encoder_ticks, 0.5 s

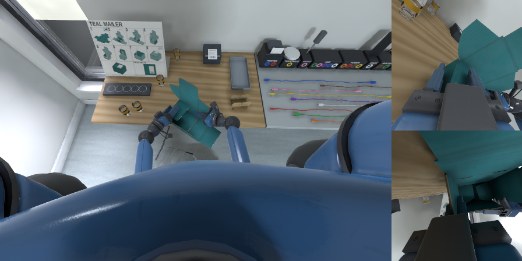R joints -1 -14 105 54 -53 115, 484 -68 834, 61 65 -46, -73 69 0, 7. L joints -3 -13 97 84 -36 -47, 515 65 859, 77 -62 -15, -39 -64 66, 56. Torso joints 662. Base. Camera 85 -7 1562, 37 -5 -93, -12 -99 0
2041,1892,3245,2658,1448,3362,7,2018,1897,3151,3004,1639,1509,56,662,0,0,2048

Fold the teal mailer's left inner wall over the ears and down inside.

2033,1896,3238,2660,1449,3367,0,1981,1896,3215,2715,1627,1581,55,662,0,0,2048
